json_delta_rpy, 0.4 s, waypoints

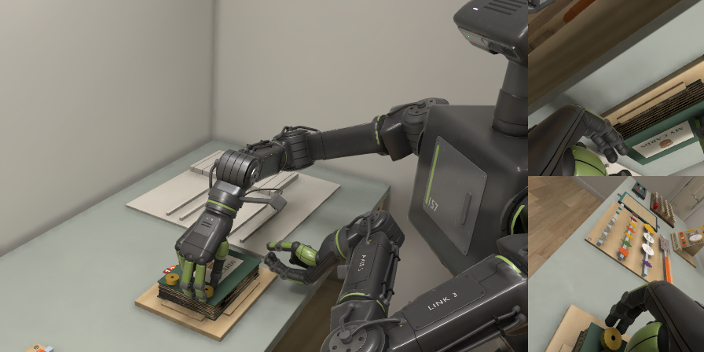R 492 -75 915, 0 4 -100, 68 74 3, 25, tips 14 27 124, 24 67 125, 6 67 125, -10 42 57, -22 41 52. L 359 -143 939, 82 -57 0, 6 10 99, 14, tips 15 -32 124, 24 -61 125, 6 -61 125, -10 -40 66, -22 -40 59. Base. Camera 567 738 1528, -18 -89 -42, -98 17 7

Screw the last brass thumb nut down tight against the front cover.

{"right": {"position": {"x": 1.0, "y": 0.6, "z": 0.8}, "rotation": {"roll": -0.6, "pitch": -2.0, "yaw": 44.8}, "thumb": {"thumb_x": 0.2, "thumb_y": -0.3, "thumb_z": 0.0}, "index": {"index_x": -0.2, "index_y": 0.3, "index_z": 0.0}, "middle": {"middle_x": 0.0, "middle_y": -0.1, "middle_z": -0.1}, "ring": {"ring_x": 0.0, "ring_y": -2.7, "ring_z": 6.7}, "little": {"little_x": 0.9, "little_y": -1.2, "little_z": 5.7}}, "left": {"position": {"x": 0.1, "y": 0.4, "z": -0.3}, "rotation": {"roll": 0.0, "pitch": 0.3, "yaw": 0.3}, "thumb": {"thumb_x": 0.0, "thumb_y": -0.1, "thumb_z": 0.0}, "index": {"index_x": 0.0, "index_y": -0.2, "index_z": -0.4}, "middle": {"middle_x": 0.0, "middle_y": -0.5, "middle_z": -0.6}, "ring": {"ring_x": 0.0, "ring_y": 0.0, "ring_z": 0.1}, "little": {"little_x": 0.1, "little_y": 0.0, "little_z": 0.1}}, "base": {"forward": -0.2, "left": -0.3, "turn_left": 0.0}}
